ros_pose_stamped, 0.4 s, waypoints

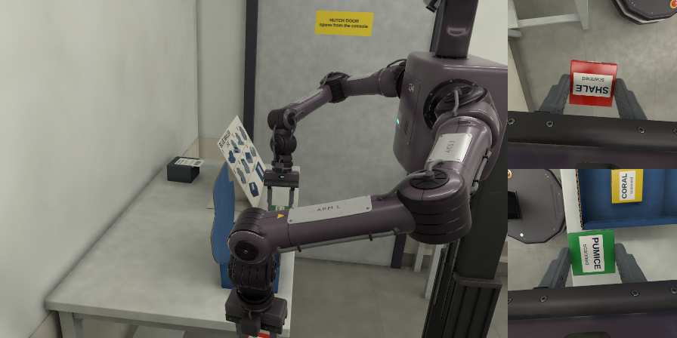R 438 -149 126, -2 22 -98, 100 1 -1, 55. L 453 407 100, -5 -20 -98, -98 21 1, 55. Base. Camera 412 1073 742, 9 -93 -37, -99 -11 3
right_pose: {position: {x: 0.4382, y: -0.1492, z: 0.1258}, orientation: {x: -0.699, y: -0.707, z: -0.073, w: 0.084}}
right_gripper: {position: 0.0548}
left_pose: {position: {x: 0.4531, y: 0.4072, z: 0.1005}, orientation: {x: 0.626, y: -0.773, z: 0.061, w: 0.084}}
left_gripper: {position: 0.0548}
base: {forward: 0.0000, left: 0.0000, turn_left: 0.000}

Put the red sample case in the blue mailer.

right_pose: {position: {x: 0.5026, y: -0.0576, z: 0.1179}, orientation: {x: -0.705, y: -0.701, z: -0.072, w: 0.076}}
right_gripper: {position: 0.0450}
left_pose: {position: {x: 0.4751, y: 0.2687, z: 0.1199}, orientation: {x: 0.669, y: -0.736, z: 0.066, w: 0.072}}
left_gripper: {position: 0.0452}
base: {forward: 0.0000, left: 0.0001, turn_left: 0.000}
